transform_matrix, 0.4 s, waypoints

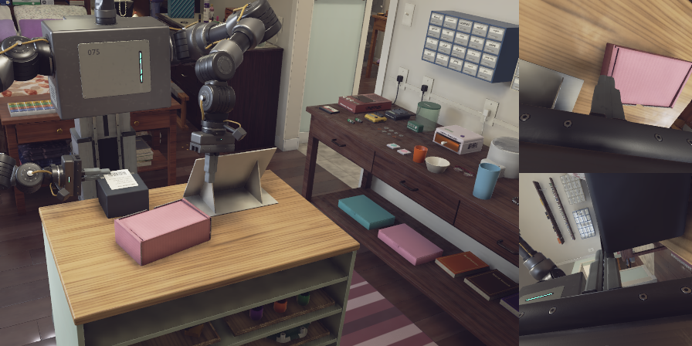R 308 -120 78, 3 100 -8, 0 -8 -100, 0. L 594 83 159, 17 -14 -98, 18 -97 17, 0. Base. Camera 1722 -448 771, -77 47 -43, 49 87 7
right matrix: 1.000 -0.003 0.027 0.308 -0.027 -0.084 0.996 -0.120 -0.001 -0.996 -0.084 0.078; gripper: 0.000
left matrix: 0.967 0.185 0.174 0.594 0.209 -0.968 -0.136 0.083 0.143 0.168 -0.975 0.159; gripper: 0.000
base: 0.000 0.000 0.000

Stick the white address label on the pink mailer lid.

right matrix: 1.000 -0.004 0.028 0.308 -0.029 -0.085 0.996 -0.120 -0.001 -0.996 -0.085 0.081
